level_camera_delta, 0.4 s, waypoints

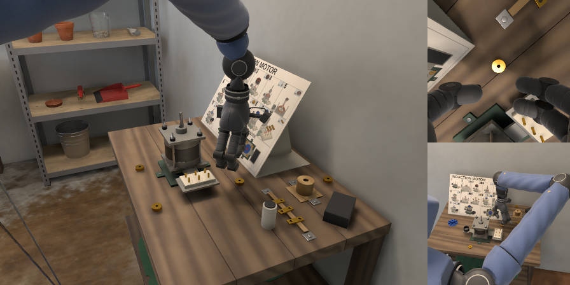R 55 471 776, -1 100 -1, -38 -1 -93, 39, tips 0 -32 158, 15 30 160, -15 30 160. Base. Camera 542, 0 47 88, 100 0 0

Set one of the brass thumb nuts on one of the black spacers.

R516527492500500499501t500500500i500500500m500499500 B500500500
